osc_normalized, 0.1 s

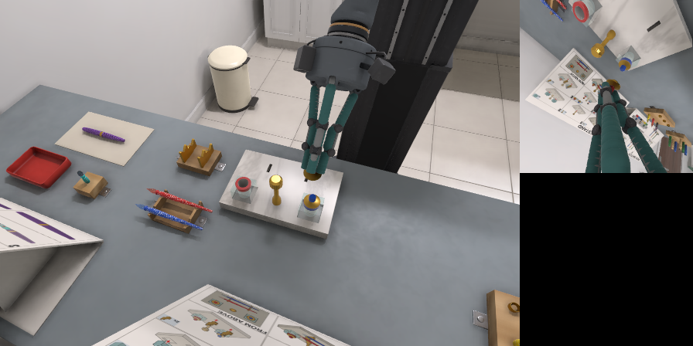R 508 -125 165, 70 0 -72, -72 0 -70, 15. Camera 828 -68 571, -54 -27 -80, -37 93 -6

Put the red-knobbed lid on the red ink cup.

[0.013, -0.136, -0.004, 0.000, 0.000, 0.000, 1.00]
